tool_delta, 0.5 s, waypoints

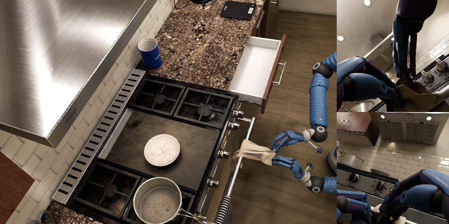R 309 1501 814, -81 46 -36, -56 -79 24, 0, tips 8 44 141, 22 36 139, 6 53 147, -11 42 138. L 298 1543 784, -86 11 49, 11 99 -3, 0, tips 9 -36 143, 16 -45 143, 5 -49 145, -11 -42 138. Camera 2310, -14 79 60, 99 17 0

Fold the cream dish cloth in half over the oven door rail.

R501496498504500503500t509527495i497494496m500481491r500500500 L501508495478501490500t509470495i503518491m501513493r500499500
